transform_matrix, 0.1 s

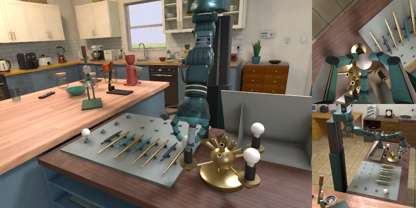R 676 132 170, -16 -20 -97, -91 -36 22, 36, tips 0 -26 152, 23 13 152, -23 13 153. Base. Camera 1201 335 481, -82 -48 -31, -49 87 -6
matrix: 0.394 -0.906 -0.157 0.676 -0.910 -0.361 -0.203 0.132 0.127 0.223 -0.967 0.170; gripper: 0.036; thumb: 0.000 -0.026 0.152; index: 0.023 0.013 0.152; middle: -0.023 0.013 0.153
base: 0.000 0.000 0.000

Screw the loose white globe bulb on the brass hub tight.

matrix: 0.385 -0.909 -0.159 0.675 -0.914 -0.351 -0.202 0.133 0.128 0.223 -0.967 0.170; gripper: 0.038; thumb: 0.000 -0.028 0.152; index: 0.024 0.013 0.152; middle: -0.024 0.014 0.153
